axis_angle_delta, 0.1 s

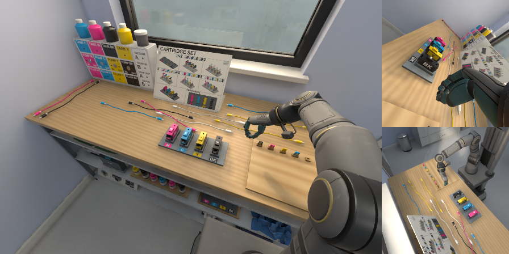R 461 105 109, 0 0 -100, 29 96 0, 5, tips 13 30 105, 20 48 105, 5 48 106. Base. Camera 15 188 553, 65 25 -72, 36 -93 0

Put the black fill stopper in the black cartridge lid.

position: -1.4 7.8 -0.3; rotation: -0.03 -0.01 1.00 1.5; gripper: 0.0; thumb: 0.1 1.3 -0.5; index: -0.2 -0.6 -0.2; middle: 0.0 -0.8 -0.4
